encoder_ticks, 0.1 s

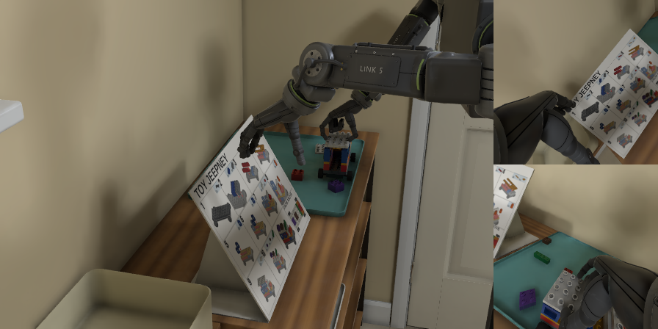R joints 76 98 -131 120 -27 -13 131, 320 -366 895, 7 37 -93, 99 -16 1, 36, tips 13 7 96, 13 72 97, 5 37 53, -8 36 47, -18 35 43. L joints 118 74 -120 121 78 -49 27, 483 258 1119, 0 0 -100, -91 42 0, 81, tips 13 10 103, 18 -89 104, 3 -90 105, -11 -90 102, -24 -88 86. Torso joints 830. Base. Camera 465 1296 1570, 6 -91 -41, -100 -6 -1
2909,3165,553,3413,1741,1900,3533,36,13,7,96,13,72,97,5,37,53,-8,36,47,-18,35,43,3386,2884,681,3429,2939,1491,2361,81,13,10,103,18,-89,104,3,-90,105,-11,-90,102,-24,-88,86,830,0,0,2048

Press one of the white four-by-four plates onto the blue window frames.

2902,3154,549,3405,1698,1894,3580,21,14,18,94,14,60,95,5,37,53,-8,36,48,-18,35,43,3383,2884,679,3430,2935,1494,2362,81,13,10,103,18,-89,104,3,-90,105,-11,-90,102,-24,-88,86,832,0,0,2048
